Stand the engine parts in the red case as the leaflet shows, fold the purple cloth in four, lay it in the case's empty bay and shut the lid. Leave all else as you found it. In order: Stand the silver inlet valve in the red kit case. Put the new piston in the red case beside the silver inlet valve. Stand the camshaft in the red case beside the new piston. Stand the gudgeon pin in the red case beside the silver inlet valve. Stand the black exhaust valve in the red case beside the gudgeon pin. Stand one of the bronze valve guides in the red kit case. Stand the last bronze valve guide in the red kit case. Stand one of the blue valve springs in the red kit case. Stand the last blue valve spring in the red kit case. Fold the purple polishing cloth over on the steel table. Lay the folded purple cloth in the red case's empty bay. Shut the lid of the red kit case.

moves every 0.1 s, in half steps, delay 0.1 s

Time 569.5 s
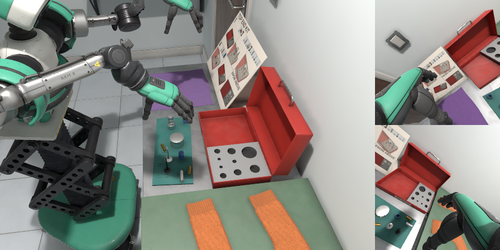C545 R481633397500600500600500505096t515488623i521606624m504606625r487607622l472604602e389584343 L491621498500600500400500495096t515512623i521394624m504394625r487393622l472396602e432631548

hold
B500497501
B501488502
B503476504
B504465506
B505455508
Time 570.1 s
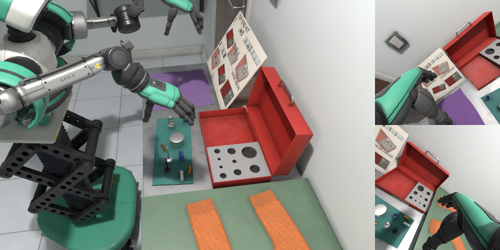C545 R482632393500600500600500506096t515488623i521606624m504606625r487607622l472604602e391584338 L492621493500600500400500494096t515512623i521394624m504394625r487393622l472396602e432631543

R500502492 B506449509
B506445510
B506444510
B506445510
B505450509
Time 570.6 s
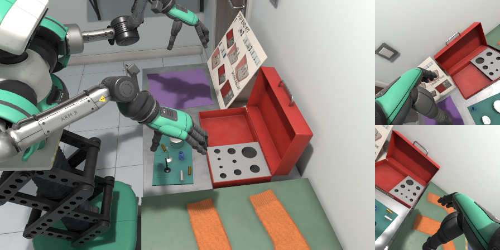C545 R489633367500600500600500509096t515488623i521606624m504606625r487607622l472604602e399584312 L495621468500600501400500490096t515512623i521394624m504394625r487393622l472396602e434631518

B504456507
B504466506
B503477504
B501489502
hold
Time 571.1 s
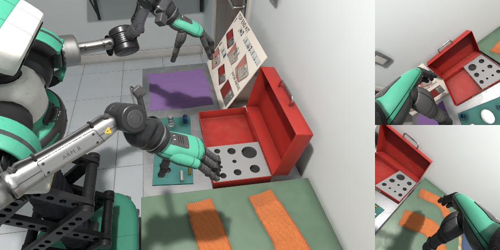C545 R495633351500600501599500511096t515488623i521606624m504606625r487607622l472604602e407584292 L499621452500600501401500488096t515512623i521394624m504394625r487393622l472396602e436631499

hold
L498498504
hold
hold
hold
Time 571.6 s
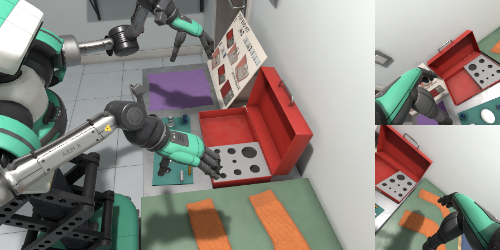C545 R494633352500600500599500512096t515488623i521606624m504606625r487607622l472604602e407584291 L498621453500600500401500488096t515512623i521394624m504394625r487393622l472396602e436631499

hold
hold
Li499500500m500504500
Li498500500m500524497r500516501l500505502
Li496500500m501551480r500543492l502529507
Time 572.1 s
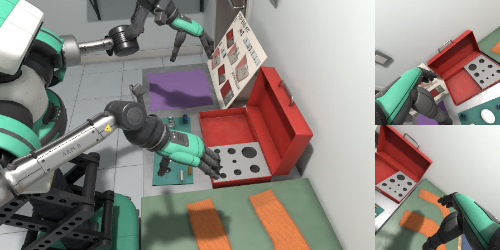C545 R494633352500600500599500512096t515488623i521606624m504606625r487607622l472604602e407584291 L498621453500600500401500488096t515512623i521394624m504396625r487393622l472396602e436631499

Li495500500m502556456r502563465l506558492
Lm502536456r503549448l507559464
Lm501513472r502524457l505535455
Lr501504479l502509465
Lm500501495l500499486
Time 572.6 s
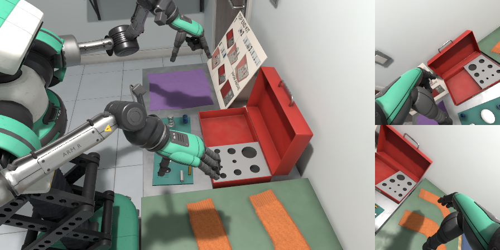C545 R494633352500600500599500512096t515488623i521606624m504606625r487607622l472604602e407584291 L498621453500600500401500488071t515512623i515396624m506456579r490460572l479462569e436631499

R502502498 L498502498t500499500i500502500r500499495l500499494
R520528484500484500500 L489528487500514500500t500493501i500507501e485508520
R542562467500464500500 L477562469500530500500t500488501i500512500e469512545
R554582456500456500500 L471582458500538500500t500485501i500508499e465526544
R558586453502454500500 L469584456500542500500t500487500
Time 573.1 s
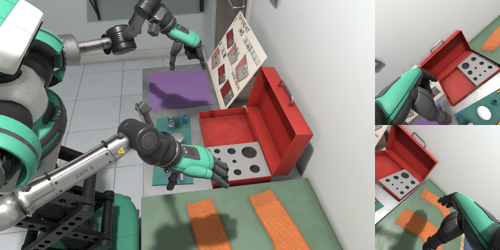C545 R500642347500600500596500528096t515488623i521606624m504606625r487607622l472604602e409589289 L495630449501600501400501502056t515503624i515408627m506457575r490460566l478461559e432632503

R558584455502454500500 L467584456498542502500t500487500i500506499
R556580456500456498500 L467584456498540502500t500486500i500511500
R538552472500470498500 L469584456498540500500t500487500i500514500
R516520488 L469584458500542500500t500489500i500513500
L467582458500542500500t500491500i500512500e472548499
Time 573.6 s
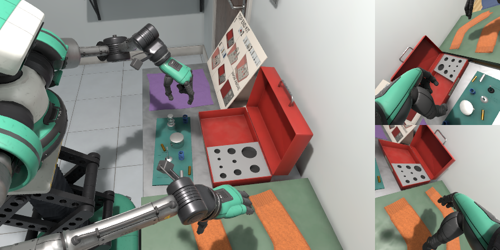C545 R513661337499600500581501559096t515488623i521606624m504606625r487607622l472604602e418599289 L487653436500600501408500540029t515483624i515422625m506457575r490460566l478461559e425645508

L467582458498540500500t500492500i500511500
R498500502500500498500 L467582456498540500500t500492500i500509500
L471584456500540500500t500497500i500504500
L473580458500538500500t500497500i500503500
L472576460498536500500i500502499
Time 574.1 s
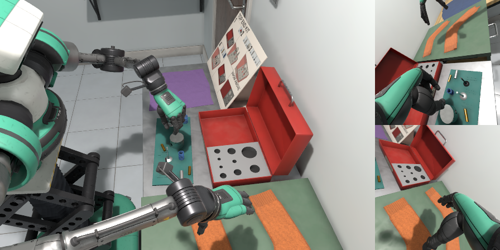C545 R513661337500600500581500559096t515488623i521606624m504606625r487607622l472604602e418599289 L478676425501600501430500571012t515473624i516435625m506457574r490460566l478461559e418656507

L479550475498524500500t501491498i501510498m500500498r500500498l501500499
L491518491t500499500i499500500m500499500r500501500l501500500
Lt500493498i500506499m500500499r500500499l500500499
Lt499502501i499496501m500500501r500500501l500500501
hold
hold
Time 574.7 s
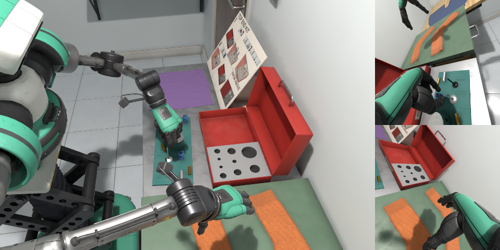C545 R513661337500600500581500559096t515488623i521606624m504606625r487607622l472604602e418599289 L475685420501600500441500581003t515467623i516440624m506456574r490460565l479461559e415660506

L498516502t500502500
L498532502t500501500
L498536500
L498528500
L500514500
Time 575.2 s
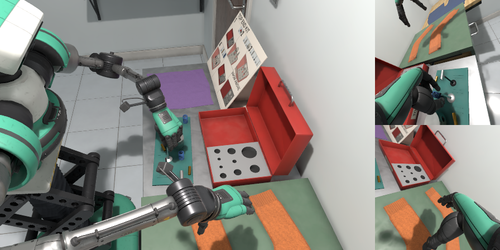C545 R513661337500600500581500559096t515488623i521606624m504606625r487607622l472604602e418599289 L475690420501600500441500581009t515470624i515437625m506456574r490460566l479461560e414662506

L500504500
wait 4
L500498500
hold
hold
hold
L498498498t500495500i500504500
hold
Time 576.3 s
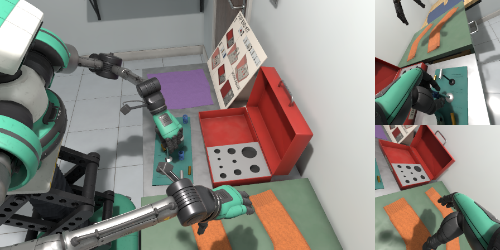C545 R513661337500600500581500559096t515488623i521606624m504606625r487607622l472604602e418599289 L475692420501600500441500580009t515470624i515437625m506456574r490460566l479461560e413663506

Lt500495500
Lt500495500i500504500
Lt500495500i500504500
Li500504500
Lt500495500i501505500
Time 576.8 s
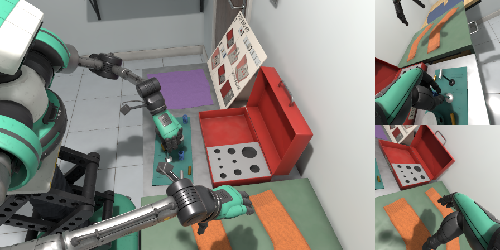C545 R513661337500600500581500559096t515488623i521606624m504606625r487607622l472604602e418599289 L475692420501600500441500580000t515463625i516443625m506456574r490460566l479461560e413663506

Lt500499500i500503500
Lt501495498i501504498m500500499r500500499l500500499
Lt501494497i501505497m500500497r500500497l500500497
Lt501491498i501506498
Lt500493498m500500497r500500497
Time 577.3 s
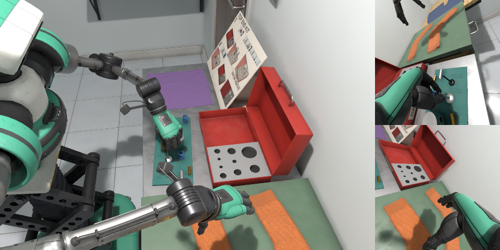C545 R513661337500600500581500559096t515488623i521606624m504606625r487607622l472604602e418599289 L475692420501600500441500580000t515461624i516445625m506456572r490460564l478461558e413663506

Lm500500497r500500497l501499498
Li501507498m500500497l501499498
L500492500
L504454500m500500497r500499498l500500498
L514416500500498502500
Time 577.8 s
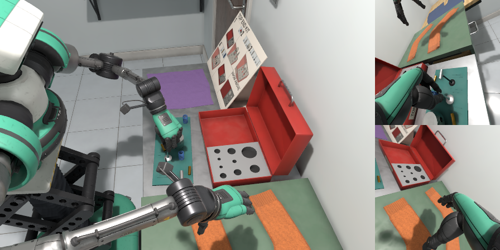C545 R513661337500600500581500559096t515488623i521606624m504606625r487607622l472604602e418599289 L475690420501600500441500580000t515461624i516445626m506456569r490460561l479460555e413662506

L550424502497482506500
L588456506495464509500
L608482507493456511500
L614492507491454509500
L616498508491454507500
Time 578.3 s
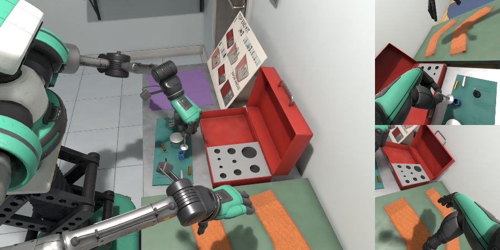C545 R513661337500600500581500559096t515488623i521606624m504606625r487607622l472604602e418599289 L494677421494600495422498562000t515461624i516445626m506456567r490459559l479460554e424657499

L614498507493454509500
L614500508493454509500
L612502507493454507500
L600514506495460505500e537464442
L582524506496470504500
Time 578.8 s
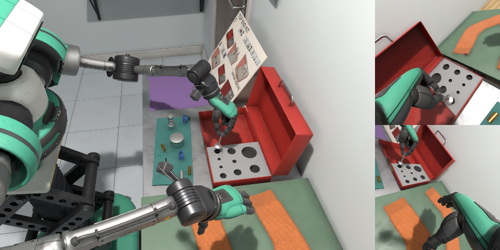C545 R513661337500600500581500559096t515488623i521606624m504606625r487607622l472604602e418599289 L524677423489598484404493525000t515461624i516445626m506456567r490459559l479460554e436651483

L548518506498484500500
L516506502500494498500t502493498r500499499
hold
hold
L498506500495498491500
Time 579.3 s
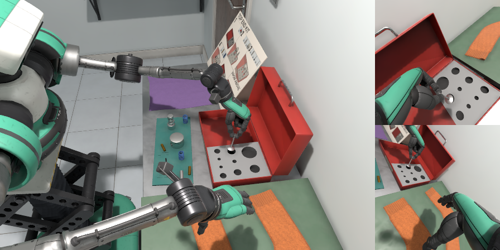C545 R513661337500600500581500559096t515488623i521606624m504606625r487607622l472604602e418599289 L533679423489598481402492515000t515461624i516445626m506456567r490458559l479460554e441646476

L496512500489498489500
L496512502493498493500
L500508502
L500506500
L500506500
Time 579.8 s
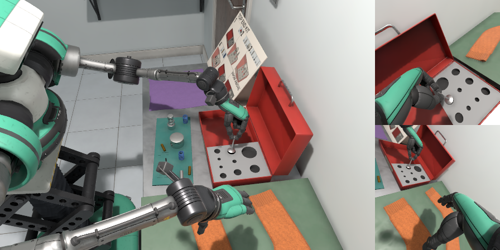C545 R513661337500600500581500559096t515488623i521606624m504606625r487607622l472604602e418599289 L533682423495597477401498514000t515461624i516445626m506456567r490458559l479460553e438651479

L502504502
L504502504
L502504502500500498500
L498506498505500495500
L491508491511500491500
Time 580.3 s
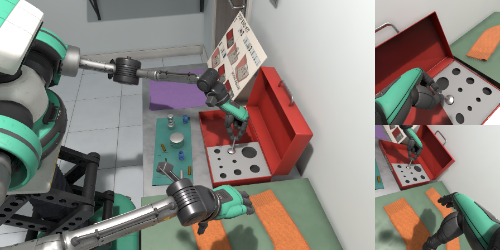C545 R513661337500600500581500559096t515488623i521606624m504606625r487607622l472604602e418599289 L533683424496597477401499514000t515461624i516445626m506456567r490458559l479460553e438651478

L488510486516500486500
L488516486518500484500
L489518489516500486500
L493512493509500491500
hold
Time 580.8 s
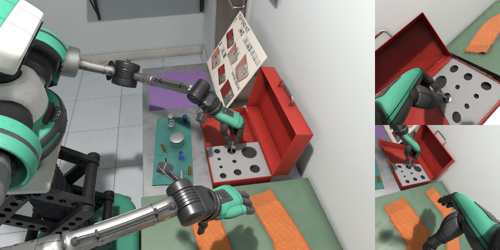C545 R513661337500600500581500559096t515488623i521606624m504606625r487607622l472604602e418599289 L531687421508599491402509515000t515461624i516445626m506456567r490458559l479460553e436654480

L500500500
hold
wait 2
L500500502
L500502502
hold
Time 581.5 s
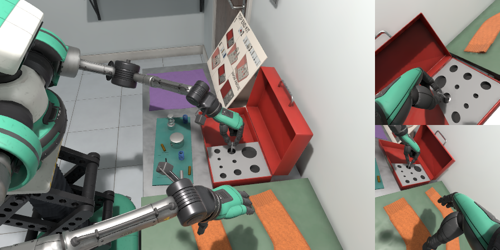C545 R513661337500600500581500559096t515488623i521606624m504606625r487607622l472604602e418599289 L531687421508599491402509515000t515461624i516445626m506456567r490458559l479460553e436655480

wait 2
Rr500499500
Ri501500500m501500500r500480501l501492504
Ri502500500r501448487l503463506
Rm502500500r502437457l507439486
Ri502500500r502456447l507445457
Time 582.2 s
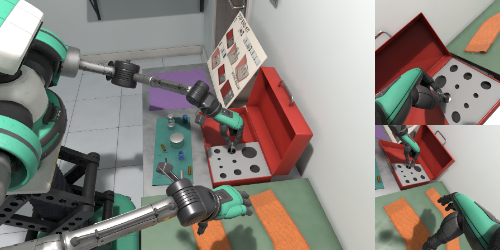C545 R513661337500600500581500559096t515488623i522605624m505606625r488584622l473593607e418599289 L531688421508599491402509515000t515461624i516445626m506456567r490458559l479460553e436655480

Rr502484459l505472452
Rr501498486l501496471
Rr500500498l499501491
R497500506t500502501i500494501m500497500r500501497l500500497 Lt500496499i501506498
R487508543500494500500t500508501i500489501m500492500 L500500500t500499500i500502500
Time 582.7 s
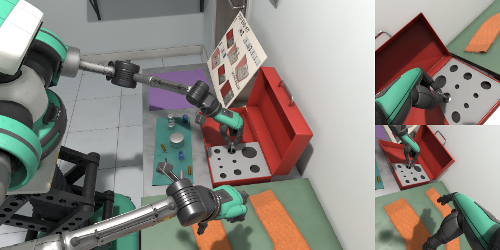C545 R513661337500600500581500559096t515488623i524605624m506606625r490539570l479539561e418599289 L531688421508599491402509515000t515461624i516445626m506456567r490458559l479460553e436655480

R476516584500490500500t500511501i500486501m500488500 L500498500t500501500i500499500
R470520603500488502500t500512501i500488500m500488500r500500499 Lt500501500i500498500
R467520605500488502500t500512500i500489500m500488500 L500496502t500502500
R467520605500488500500t500512500i500489500m500488500 L500492500t500502500i499497500
R466520603500486500500t500512500i500489500m500488500 L498482502t500505500i499494500m500500501r500500501l500500501
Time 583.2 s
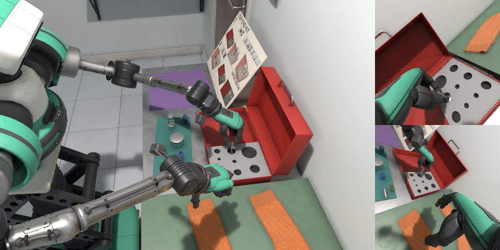C545 R507664357499600500575501566073t515502625i524588626m506592625r490540566l479539559e424594294 L531687421508599491402509515000t515463625i516443626m506456566r490458559l479460553e436655480

R466520603502486500500t500512500i500496500m500488500 L490458517502502500500t500510500i499489500m500501503r500500502l500501503
R468520603502488500500t500509500i500495500m500495500 L481436540502504502500t500515500i499485500m500502504l500501504
R467520605500488498500t500503500m500495500e543478560 L470444565502508502500t500516500i500485500m500501504r500500502l500501504
R467520605500488498500t500502500e544498552 L460464584502510502500r500500502l501501502
R467518605502486500500t500505499i500497499m500495499r500500499e547520544 L457476594504510502500m500500502l501500502
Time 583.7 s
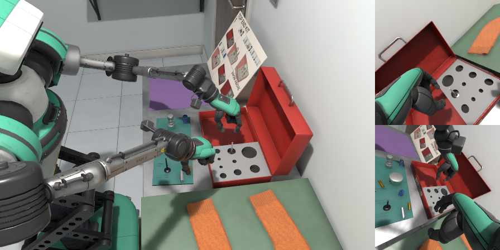C545 R498670385500600499567501574045t515517624i524577626m506578625r490540566l479539559e435586309 L527676429507599493402509518019t515477625i515428626m506458570r490458561l478461557e434652487

R468518603502486500500t500501500i500499500m500499500r500499500e549532542 L455478593503510504500m500499503r500500502e459490578
R468518601502488500500r500499500e548530550 L455478593503510504500e455484573
R468518601502488500500t500499500r500500501e546530556 L455476593504508502500r500500502l500500501
R468518601502488498500e549568544 L457478590504508502500
R472514581502490498500e540596519 L460480586504508504500r500501501
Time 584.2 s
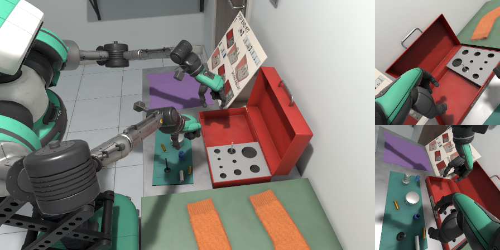C545 R490675414499600500557501582042t515518624i524575626m506575625r490540566l479539559e448592323 L515670454505600495404506526028t515483625i515423626m506457574r490458564l479461559e422650508

R489504539e522568505 L473488555502506504500r500501501
L489494521
Lr500501501
hold
hold
